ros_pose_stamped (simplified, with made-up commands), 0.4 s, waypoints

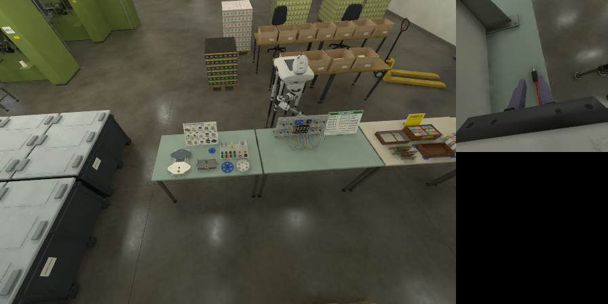R 619 -114 52, -1 -57 -82, -100 1 1, 25. Base. Camera 2221 -1008 1783, -59 1 -81, 8 100 -4
pose: {position: {x: 0.6194, y: -0.1142, z: 0.0521}, orientation: {x: 0.674, y: -0.675, z: 0.209, w: 0.216}}
gripper: {position: 0.0246}
base: {forward: 0.0000, left: 0.0000, turn_left: 0.000}

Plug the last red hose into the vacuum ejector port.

pose: {position: {x: 0.6143, y: -0.1307, z: 0.0131}, orientation: {x: 0.665, y: -0.685, z: 0.205, w: 0.216}}
